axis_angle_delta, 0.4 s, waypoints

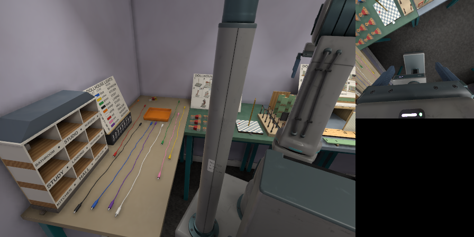R 479 -43 1259, 0 0 -100, 0 -100 0, 110. Base. Camera -354 86 1426, 76 43 -49, 51 -86 2

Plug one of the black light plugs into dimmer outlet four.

position: 0.0 0.0 0.0
base: 8.9 -0.1 -0.9
